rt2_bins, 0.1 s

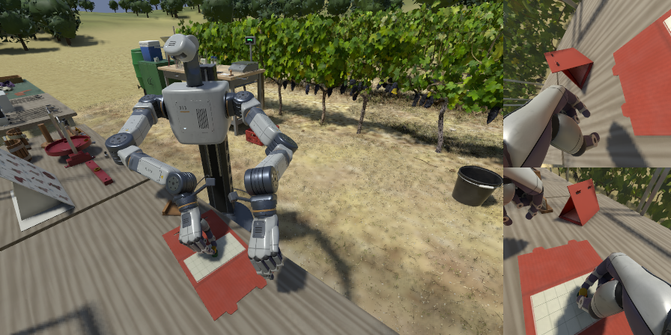R 680 169 38, 2 45 -89, 100 -5 0, 3, tips 15 32 124, 16 57 126, 6 44 66, -10 41 59, -21 41 53. L 771 354 88, 9 41 -91, -93 37 7, 17, tips 15 -24 124, 15 -69 125, 6 -43 74, -10 -40 66, -22 -39 60. Base. Camera 1127 349 612, -84 -8 -53, -7 100 -5

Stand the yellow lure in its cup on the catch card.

0 127 128 127 129 129 128 254 128 128 128 128 128 128 128 128 128 128 128 128 128 128 128 128 128 128 128 128 128 209 128 128 128 128 128 128 128 128 128 128 128 128 128 128 128 128 128 128
